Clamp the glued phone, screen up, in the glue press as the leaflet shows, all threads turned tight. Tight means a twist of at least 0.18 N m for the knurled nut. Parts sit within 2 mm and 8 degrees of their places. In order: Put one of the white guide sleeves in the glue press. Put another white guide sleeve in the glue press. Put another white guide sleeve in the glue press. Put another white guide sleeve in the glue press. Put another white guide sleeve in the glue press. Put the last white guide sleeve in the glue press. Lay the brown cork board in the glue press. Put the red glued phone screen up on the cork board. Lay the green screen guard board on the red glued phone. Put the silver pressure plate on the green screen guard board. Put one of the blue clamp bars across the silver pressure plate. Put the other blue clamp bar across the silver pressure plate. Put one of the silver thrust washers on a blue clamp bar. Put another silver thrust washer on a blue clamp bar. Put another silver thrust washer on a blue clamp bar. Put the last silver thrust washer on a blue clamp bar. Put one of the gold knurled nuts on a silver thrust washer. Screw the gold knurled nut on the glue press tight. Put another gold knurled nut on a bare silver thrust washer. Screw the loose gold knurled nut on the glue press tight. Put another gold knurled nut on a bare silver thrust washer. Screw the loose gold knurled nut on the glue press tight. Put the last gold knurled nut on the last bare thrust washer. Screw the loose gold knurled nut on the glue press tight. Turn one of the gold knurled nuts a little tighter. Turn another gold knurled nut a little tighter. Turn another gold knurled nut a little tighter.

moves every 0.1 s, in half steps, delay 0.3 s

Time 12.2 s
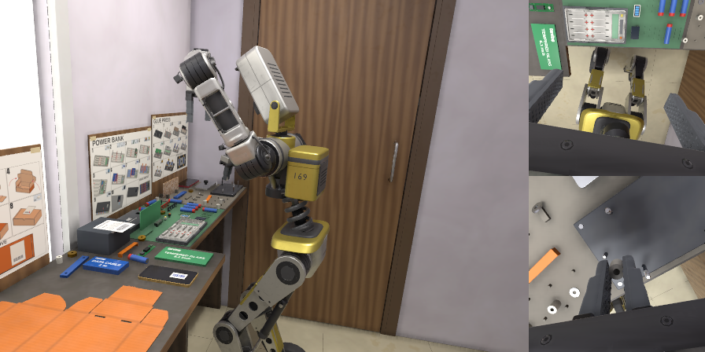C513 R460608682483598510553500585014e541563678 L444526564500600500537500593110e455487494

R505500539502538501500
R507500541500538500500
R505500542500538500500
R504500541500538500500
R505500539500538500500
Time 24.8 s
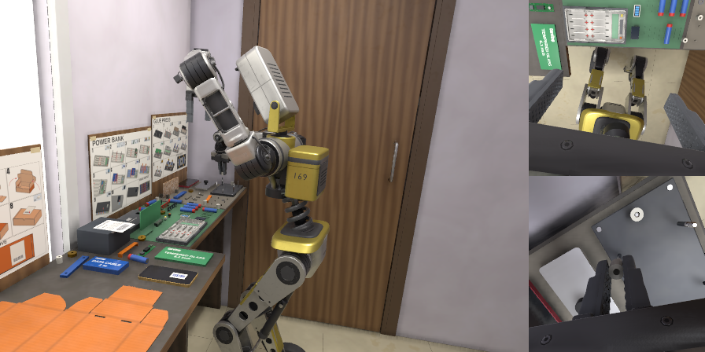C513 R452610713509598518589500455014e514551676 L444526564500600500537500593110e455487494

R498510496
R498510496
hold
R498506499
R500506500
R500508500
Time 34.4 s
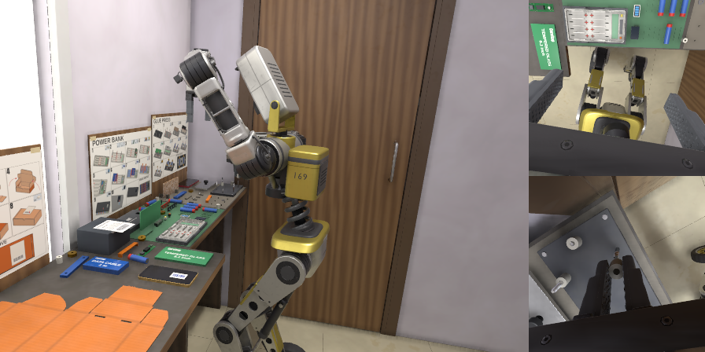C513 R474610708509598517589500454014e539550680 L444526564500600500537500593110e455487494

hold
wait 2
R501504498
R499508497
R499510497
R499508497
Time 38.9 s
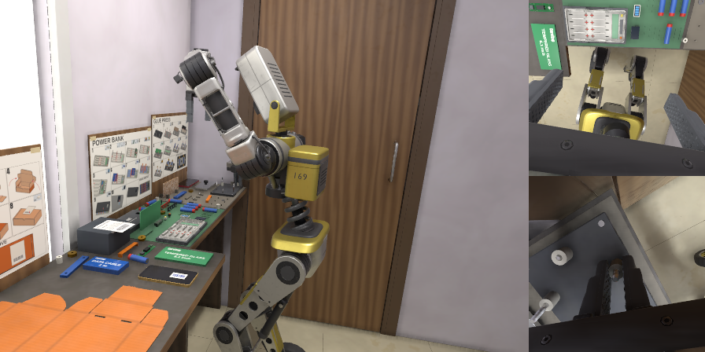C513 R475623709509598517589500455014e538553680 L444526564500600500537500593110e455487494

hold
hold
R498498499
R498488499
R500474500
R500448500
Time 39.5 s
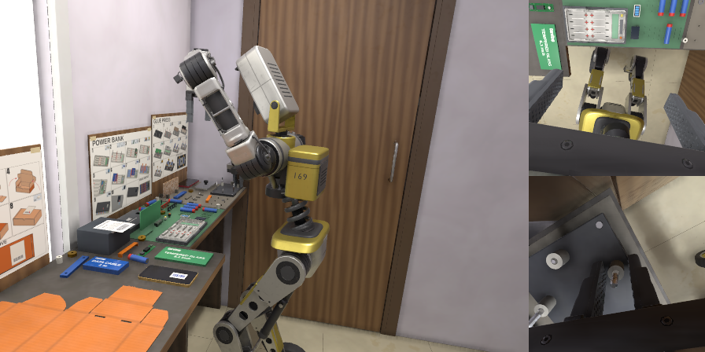C513 R475624709509598517589500455025e538554680 L444526564500600500537500593110e455487494

R499430494
R493438467501502498500
R489460435501506498500
R482484411500508500500
R479500402498508499500
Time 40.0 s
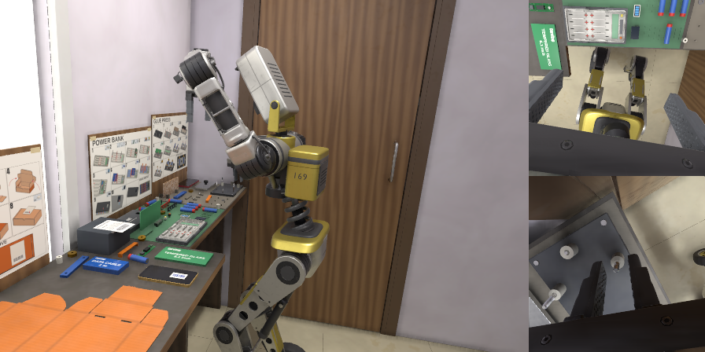C513 R475614708508598517589500455025e539552680 L444526564500600500537500593110e455487494

R480510397498508499500e477498502
R480510397500508500500e471498500
R480508397500508500500e462500499
R481510396498508499500
R478510396498508499500
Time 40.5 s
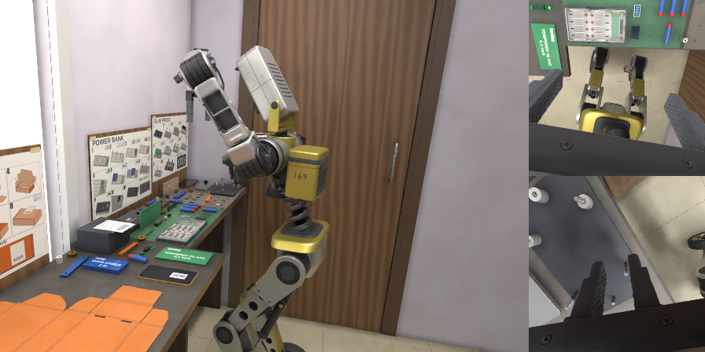C513 R470610686510598517586500449025e537551680 L444526564500600500537500593110e455487494

R478508396500508500500
R480508397500508500500
R480508397499508502500
R480508397497510501500
R481508398498510499500
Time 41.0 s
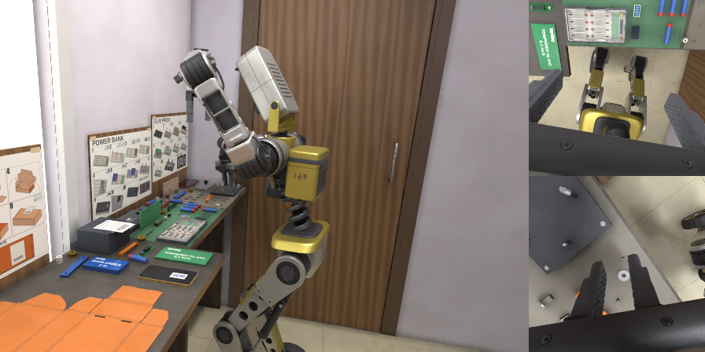C513 R465612658512598517582500443025e524552679 L444526564500600500537500593110e455487494

R481508406500508500500e426504470
R484506417500506500500e435504468
R487504441
R491504463499502502500
R497502483499502502500
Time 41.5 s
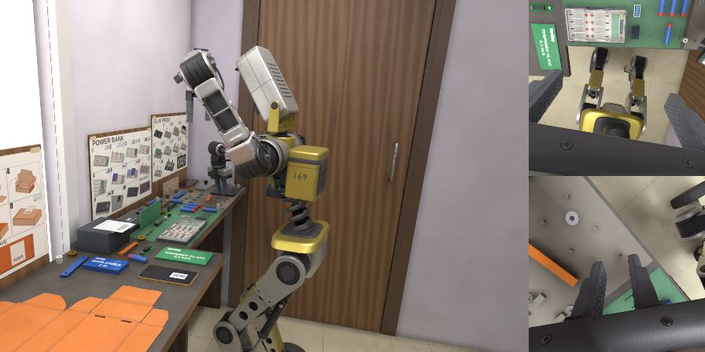C513 R460614631513598516578500437025e505555672 L444526564500600500537500593110e455487494

R499500494
hold
hold
R500510500
R500522500
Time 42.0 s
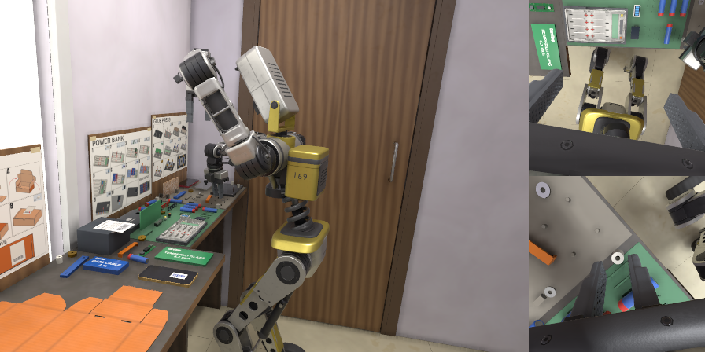C513 R458615622513598515576500435025e498556668 L444526564500600500537500593110e455487494

R500536500
R499546502
R499540502
R500528500
R500520500
R500516500
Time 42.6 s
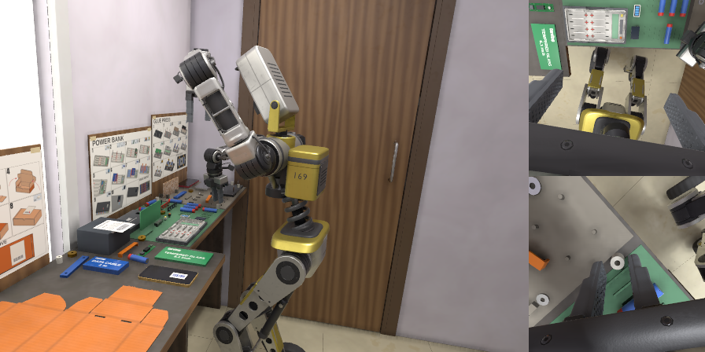C513 R458622622513598515576500435025e498559668 L444526564500600500537500593110e455487494

R500510500
hold
hold
R500498500500500500484
hold
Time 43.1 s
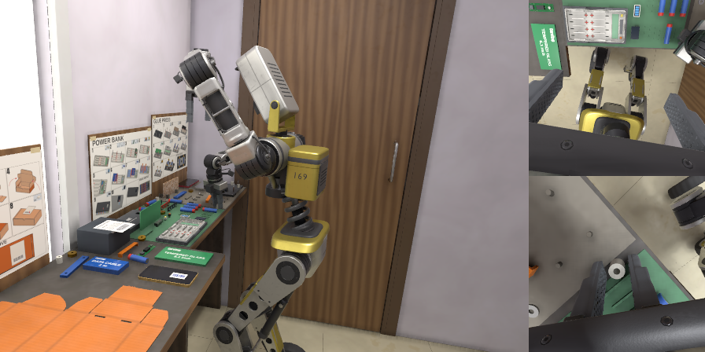C513 R458627622513598515576500435025e498562667 L444526564500600500537500593110e455487494

hold
hold
hold
R500490500
R501476503
R499454509
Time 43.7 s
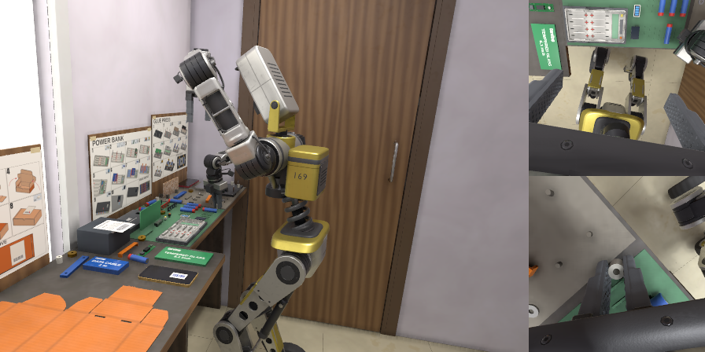C513 R458627622513598515576500435015e498562667 L444526564500600500537500593110e455487494

R497438522
R492446552
R487466580501498498500
R486482596
R486490599500498500500
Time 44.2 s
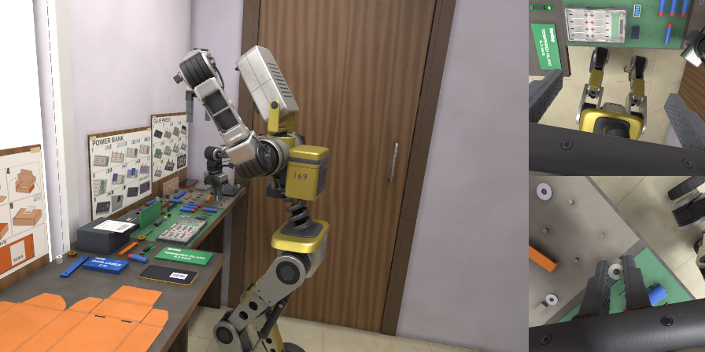C513 R457617626512598515576500436015e500558669 L444526564500600500537500593110e455487494

R485492601500496500500
R484492600
R484492600502498501500
R485494601502498501500
R485494601500496500500
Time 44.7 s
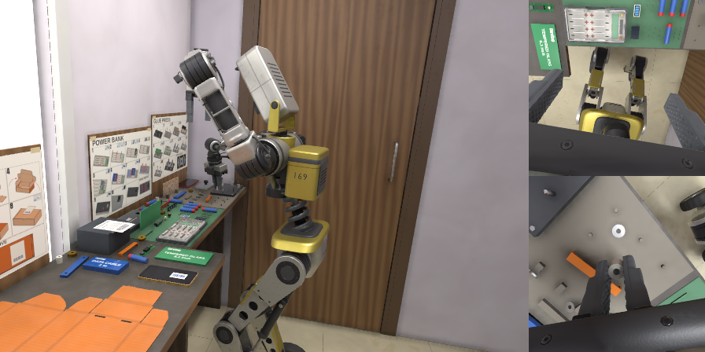C513 R454613651513598515578499437015e510554675 L444526564500600500537500593110e455487494

R485492598
R486492589502498501500e502486501
R488494579502498501500e494492498
R491496557e497496498
R495498535500498500500
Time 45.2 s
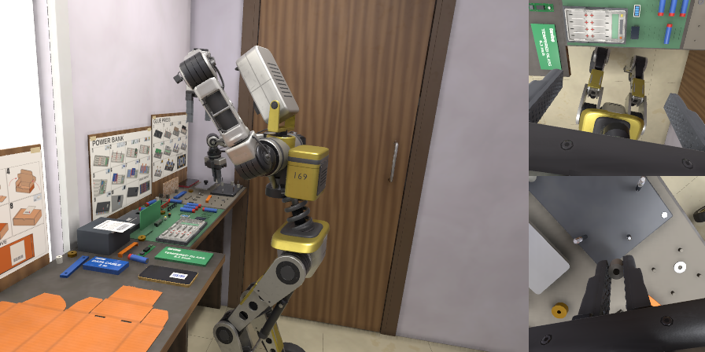C513 R449611678513598515579499439015e514552676 L444526564500600500537500593110e455487494

R497498515
R499500504
hold
R500500500
hold
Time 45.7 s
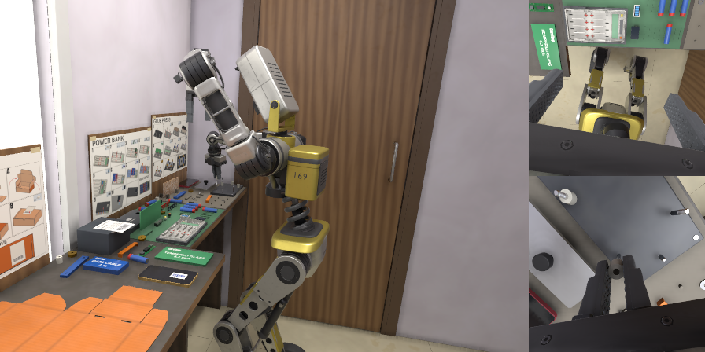C513 R448610689512598516580500440015e513551676 L444526564500600500537500593110e455487494

R498504499
R498506496
R498508496
R498508496
R498508499
R498506499
R500506500
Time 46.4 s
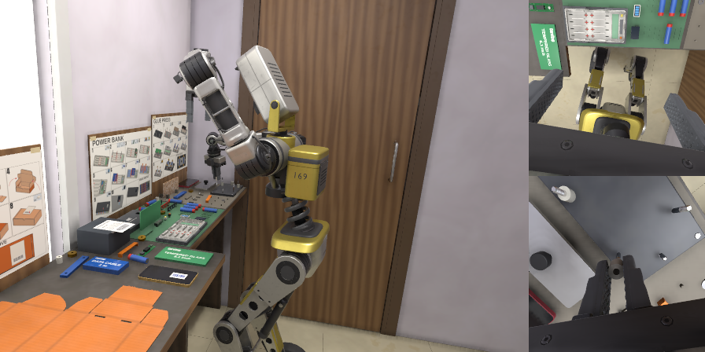C513 R447611688512598516580500440015e513551676 L444526564500600500537500593110e455487494

R500506500
R500508500
R500508500
hold
hold
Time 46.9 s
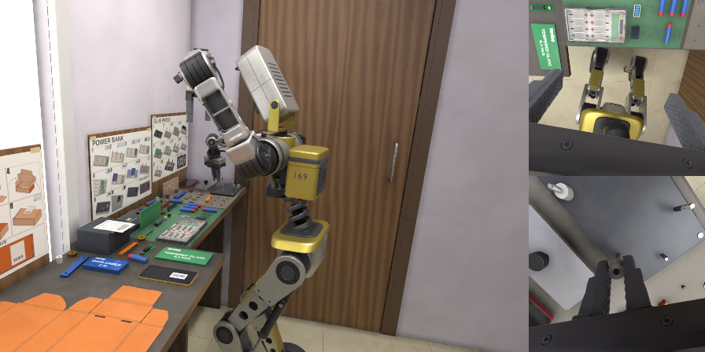C513 R447613688512598516580500440015e512552675 L444526564500600500537500593110e455487494

hold
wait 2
R500510500
R500520500
R500524500
R500522500
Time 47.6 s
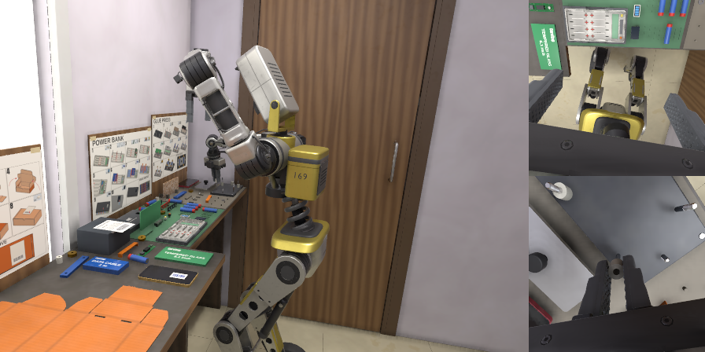C513 R447614688512598516580500440015e512552675 L444526564500600500537500593110e455487494

R498514499
hold
hold
hold
R500504500
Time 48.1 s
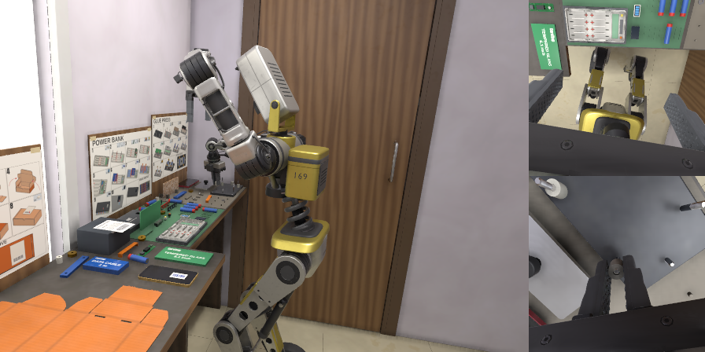C513 R447618688512598516580500440015e512554675 L445526564500600500537500593110e455487494

hold
R500502500
hold
hold
R502502501
hold
hold
R500502500
R498504499
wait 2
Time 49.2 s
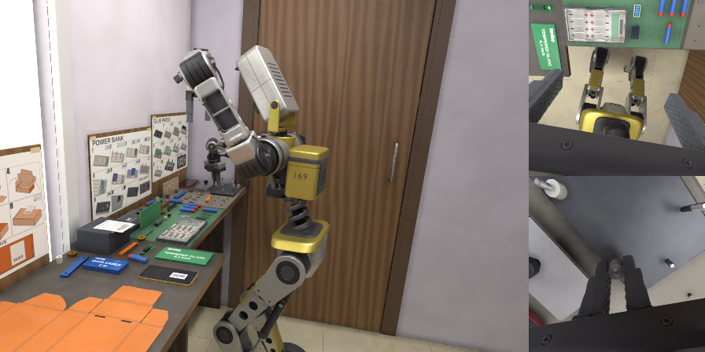C513 R447618688512598516580500440015e512554675 L444526564500600500537500593110e455487494

hold
R501512498
R500524500
R500528500
R498522499
hold
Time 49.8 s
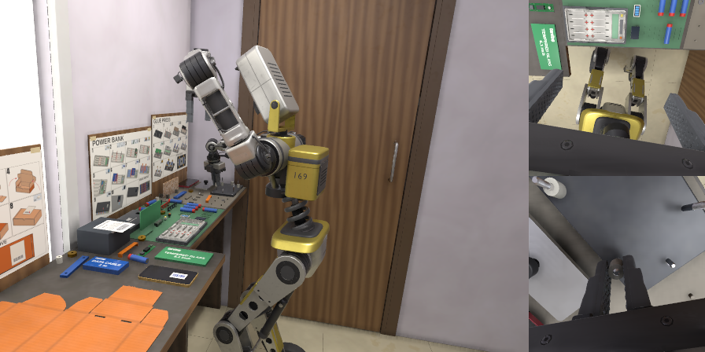C513 R447620688512598516580500440015e512555675 L444526564500600500537500593110e455487494

R498504499500500500510
hold
hold
hold
R502498501
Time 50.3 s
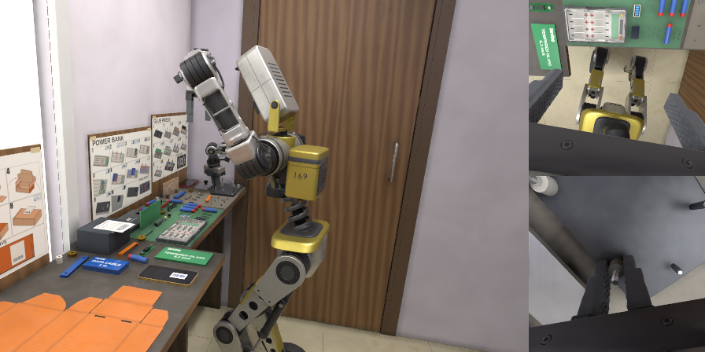C513 R447624688512598516580500440025e511557675 L444526564500600500537500593110e455487494

R502486501
R499472502
R499450502
R500434500
R501442498
R498462499502506501500
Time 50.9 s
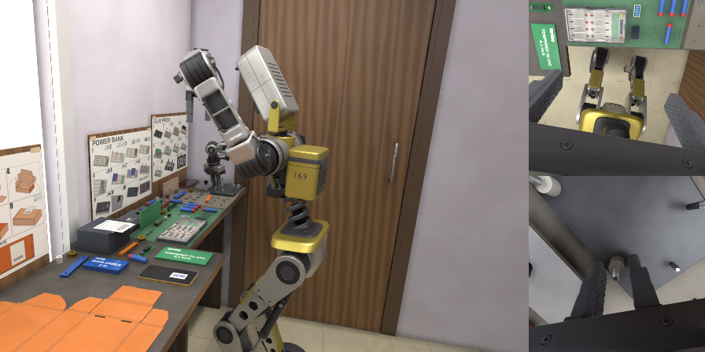C513 R447621688512598516580500440025e511556675 L444526564500600500537500593110e455487494

R499482502506544506500
R500494500510584514500
R500500500513604516500
R500500500513606516500
R500500500513606516500
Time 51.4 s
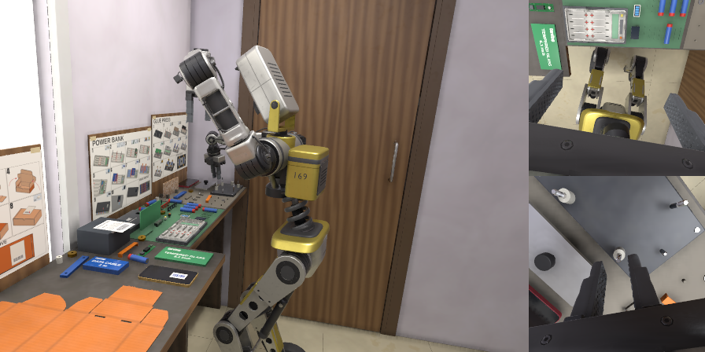C513 R447609688512598516572502430025e512551675 L444526564500600500537500593110e455487494

R500500500515606517500e504498501
R500500500515608517500
R498500499512602518500
R496502495507568512500
R491500489501532506500
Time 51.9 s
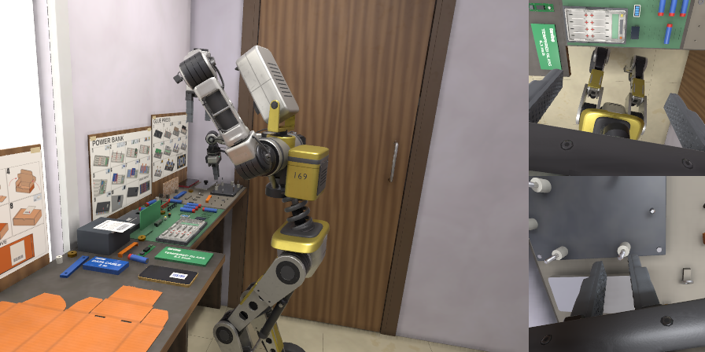C513 R447609688512598516483518403025e512552675 L444526564500600500537500593110e455487494

R478500478495520504500
R470500470491524506500
R463500466490530508500
R458500462489534509500
R457500459489534509500
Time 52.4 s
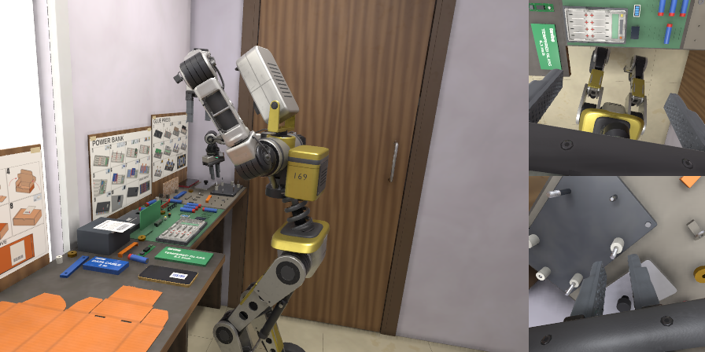C513 R445609686511598513433518428025e510553675 L444526564500600500537500593110e455487494

R457500459490534508500
R457500459492534509500
R456500461491534511500
R456500461489534509500
R456500461489534509500
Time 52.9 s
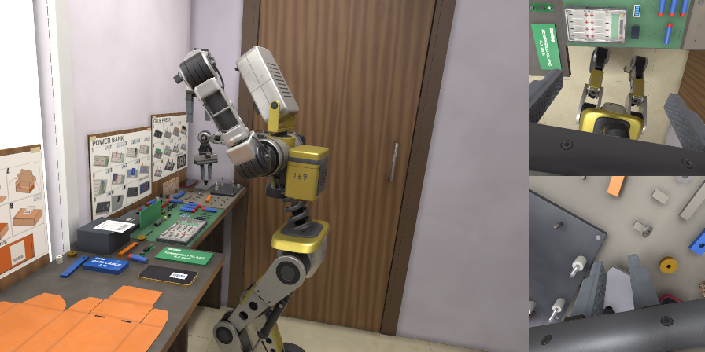C513 R434609676506600501414506450025e503554671 L444526564500600500537500593110e455487494

R456500458489534509500
R456498461489534509500
R456498461491534511500
R455498463491534511500
R456498461489534509500
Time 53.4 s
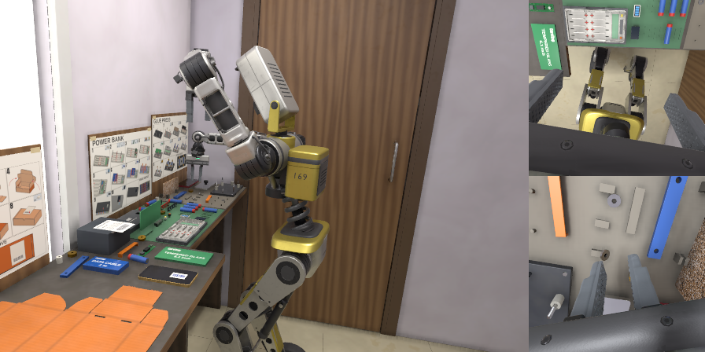C513 R422609665496600491402495480025e497556667 L444526564500600500537500593110e455487494

R456500461490534508500
R455500463490534508500
R455498463489534509500
R457498464489534509500
R455498463491534511500
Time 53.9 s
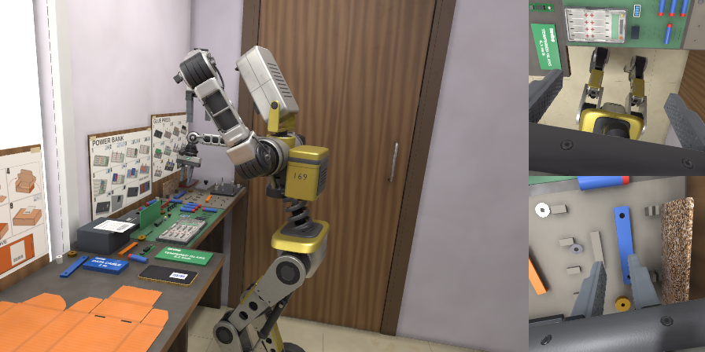C513 R411609654484598485402486512025e492558664 L444526564500600500537500593110e455487494

R455498463491534511500
R455498463489534509500
R456498466489534509500
R457498464489534509500
R462500470490534508500
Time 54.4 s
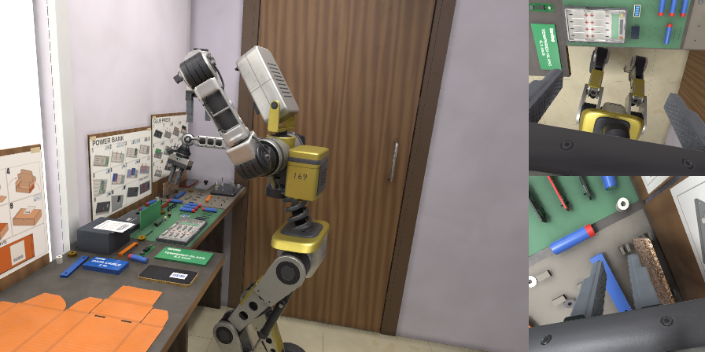C513 R399608644471594482412481543025e487560659 L444526564500600500537500593110e455487494

R470502477490534508500
R473512479493526507500
R476522479497516505500
R482528483
R490528493
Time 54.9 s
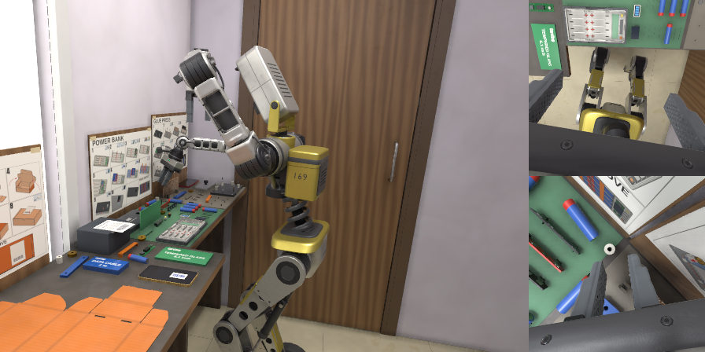C513 R388608636458590485432480570025e483561655 L444526564500600500537500593110e455487494

R497518498
hold
hold
hold
hold
